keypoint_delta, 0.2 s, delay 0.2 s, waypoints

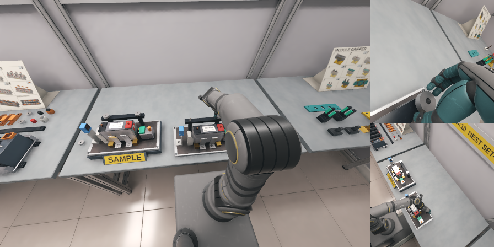R 188 513 444, -1 100 1, 85 1 52, 38, tips 13 14 104, 18 65 105, 3 65 106. Base. Head -6 53. Camera 633, 0 80 61, 100 0 0

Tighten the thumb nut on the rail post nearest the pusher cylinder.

R498502501539501467461500530t500499500i500501500 B500499500 E501500
